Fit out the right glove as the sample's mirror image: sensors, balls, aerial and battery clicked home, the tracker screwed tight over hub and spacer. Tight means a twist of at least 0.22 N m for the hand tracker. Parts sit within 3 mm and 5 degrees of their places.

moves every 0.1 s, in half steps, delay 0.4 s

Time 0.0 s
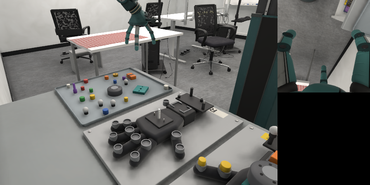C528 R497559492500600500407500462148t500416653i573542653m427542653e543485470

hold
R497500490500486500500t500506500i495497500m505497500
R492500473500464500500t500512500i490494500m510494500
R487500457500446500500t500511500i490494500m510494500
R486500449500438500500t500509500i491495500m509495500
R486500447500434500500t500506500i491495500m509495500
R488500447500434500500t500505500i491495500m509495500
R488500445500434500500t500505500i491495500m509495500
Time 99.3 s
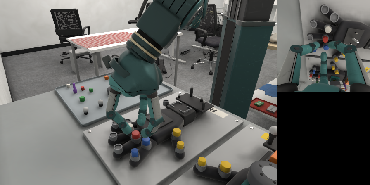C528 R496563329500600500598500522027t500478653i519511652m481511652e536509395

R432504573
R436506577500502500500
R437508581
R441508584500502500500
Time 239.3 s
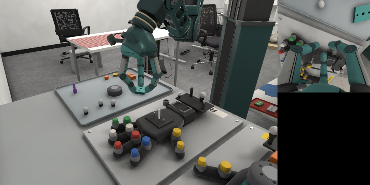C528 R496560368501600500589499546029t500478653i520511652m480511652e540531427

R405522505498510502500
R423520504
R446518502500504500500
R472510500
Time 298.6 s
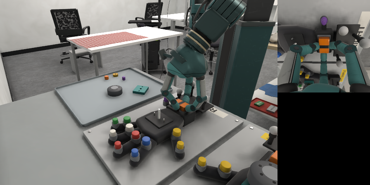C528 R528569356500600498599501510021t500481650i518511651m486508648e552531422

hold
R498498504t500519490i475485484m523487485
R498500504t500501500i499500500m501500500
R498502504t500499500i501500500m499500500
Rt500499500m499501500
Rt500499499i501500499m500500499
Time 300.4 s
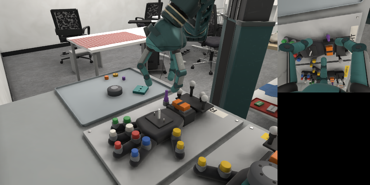C528 R514556368500600500600500495068t500458652i536521653m463521652e547531423

R475536590500520502500
R480532575500516500500
R486526553502512500500
R492516527
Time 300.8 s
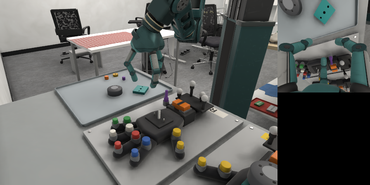C528 R504563388501600500597499477068t500458652i536521653m463521652e547535437

hold
hold
hold
R500514500
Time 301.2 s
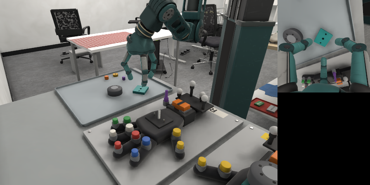C528 R499569405501600499594499465068t500458652i536521653m463521652e551537448

R500530500500498500500
R502540500
R500538500
R500528500
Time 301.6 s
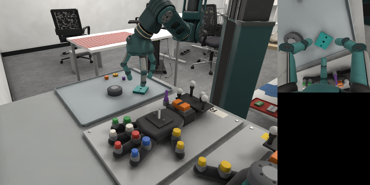C528 R499570406500600500594500465068t500458652i536521653m463521652e551537449

R500518500
hold
hold
hold
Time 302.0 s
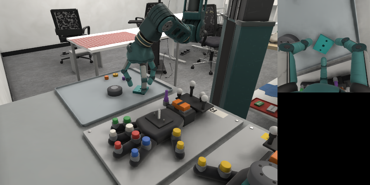C528 R499577406500600500594500466068t500458652i536521653m463521652e553537451

Rt500505500i495497500m504498500
Rt500511500i490494500m509495500
Rt500511500m510494500
Rt500505500i500500499m499500500
Ri496498499m502499500
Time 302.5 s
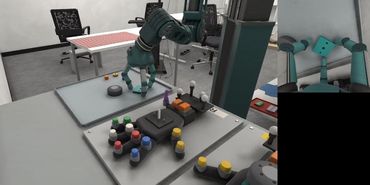C528 R499580406500600500594500465068t500458652i536521653m463521652e553537451

Rt500505498i490494497m509495497
Rt500509497i485491496m515492496
Rt500510497i484491495m516491495
R499486492500496500500t500509497m516491495
R498460478500488500500i484491495
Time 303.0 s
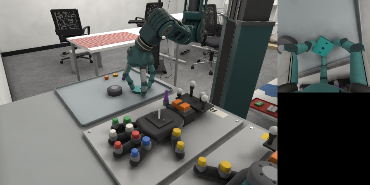C528 R499580406500600500594500465056t500467653i532519653m466519653e553537451

R497446456500478500500
R497450432500470500500i484492495
R498462420500464500500
R500468420500462500500
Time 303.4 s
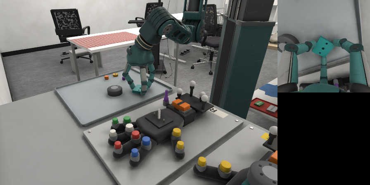C528 R499577404500600500595500468053t500469652i531518653m468519652e553537451

R504472424500462500500
R506474426498462500500i484492495m516492495
R508474426498462500500i484492495m516492495
R512476427498462500500i484492495m516492495
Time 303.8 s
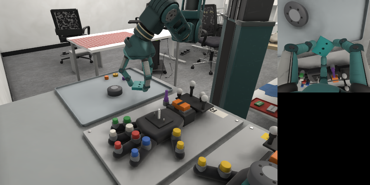C528 R499568390500600500600500490053t500469652i531518653m468519652e548536442

R516478427500462500500i484492495m516492495
R520478427500464500500i484493495m516492495
R528478426498464500500i483493495m516492495
R534480424498464500500i483493495m516492495
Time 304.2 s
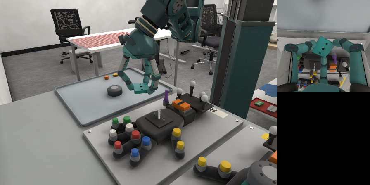C528 R500562374500600500598500519053t500469652i531518653m468519652e544533431

R536488429498468500500i483493495m516492495
R531500440498474500500i483493495m516492495
R521506462500484500500i483493495m517493495
R509504485i483493495m517493495
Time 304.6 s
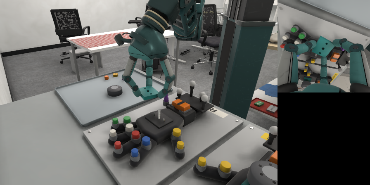C528 R504558360500600500591500542053t500469652i531518653m468519652e543530422

R500500498498498500500i483493495m517493495
Ri483494495m517493495
Ri483494495m517493495
R500508500500498500500i483494495m517493495
